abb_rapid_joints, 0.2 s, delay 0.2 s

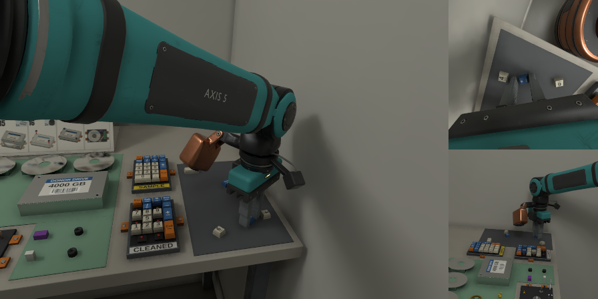R joints -1 1 108 0 70 -86, 656 13 14, 0 0 -100, -100 5 0, 25. Camera 255 -191 379, 74 51 -45, 60 -80 7
MoveAbsJ [-1.1,1.5,108.2,0.2,70.1,-86.0], vmax, fine, tool0;
g_MoveTo 24.5;

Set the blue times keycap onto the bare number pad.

MoveAbsJ [-1.2,1.4,108.0,0.2,70.4,-86.0], vmax, fine, tool0;
g_MoveTo 0.0;
